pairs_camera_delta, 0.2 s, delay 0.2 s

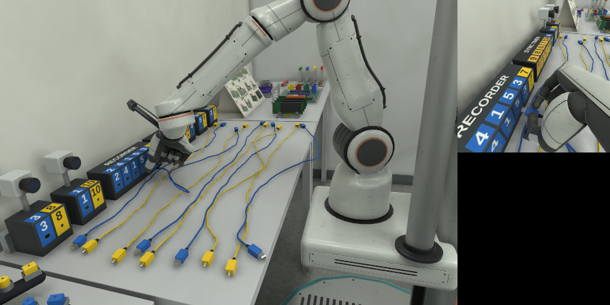R -235 47 1018, -49 76 43, 28 -32 90, 1, tips 25 51 155, 26 82 156, 9 63 90, -14 61 80, -31 59 73. Base. Camera 429, -8 -93 -36

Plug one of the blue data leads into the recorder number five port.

position x=-9 y=-1 z=+3 rotation rx=+0.7 ry=+0.0 rz=-0.2 grip=-1 thumb thumb_x=+1 thumb_y=+4 thumb_z=-2 index index_x=+1 index_y=-3 index_z=-2 middle middle_x=+0 middle_y=+0 middle_z=+0 ring ring_x=+0 ring_y=+0 ring_z=+0 little little_x=+1 little_y=+0 little_z=+0
